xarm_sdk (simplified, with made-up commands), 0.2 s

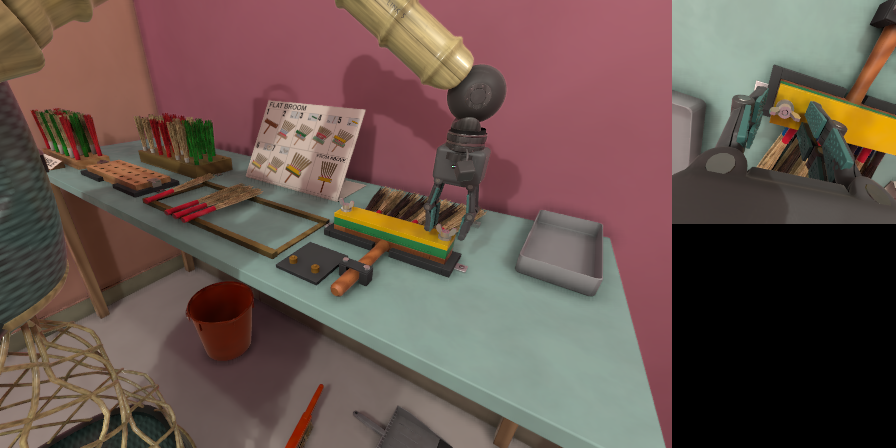R 718 -473 90, 0 0 -100, -19 98 1, 50. Base. Camera 175 -690 355, 65 62 -45, 70 -72 2
arm.set_servo_cartesian([717.8, -473.2, 90.0, 179.7, -0.2, -169.0])
arm.set_gripper_position(378)
base.move(0.0, 0.0, 0.0)

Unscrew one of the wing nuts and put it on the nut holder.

arm.set_servo_cartesian([717.3, -472.8, 82.6, 179.7, 0.1, -168.8])
base.move(0.1, 0.0, 0.0)
